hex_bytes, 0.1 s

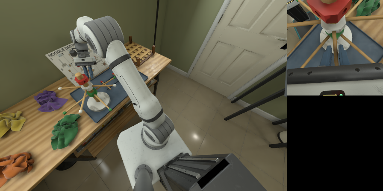R -356 462 453, 4 85 -53, -100 0 -8, 16. Base. Camera 673, 0 84 55, 100 0 0

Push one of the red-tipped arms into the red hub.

8407FA78F8057FD7DFDA4800800800
